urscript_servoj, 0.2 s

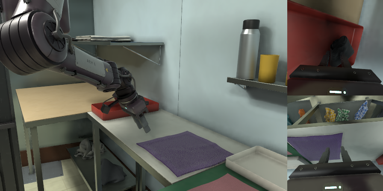R joints -30 42 -26 121 5 -55 45, 336 -207 82, 45 -1 -89, 2 100 0, 36. L joints 25 43 -67 87 -4 -44 -14, 531 209 40, 60 3 -80, 80 -1 60, 35. Torso joints 870. Base. Camera -83 -855 388, 53 82 -24, 84 -54 0
servoj([-0.5226, 0.7254, -0.4554, 2.1076, 0.0877, -0.9589, 0.7771]) # right
rq_move(172) # right
servoj([0.4318, 0.7526, -1.1706, 1.5133, -0.0732, -0.7667, -0.2473]) # left
rq_move(174) # left
set_torso([0.870])
set_base([0.000, 0.000, 0.0000])

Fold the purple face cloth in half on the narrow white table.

servoj([-0.5285, 0.7294, -0.4271, 2.1134, 0.0162, -0.9647, 0.7830]) # right
servoj([0.4264, 0.7685, -1.1660, 1.5425, -0.0774, -0.7793, -0.2428]) # left
set_base([0.000, 0.000, 0.0002])
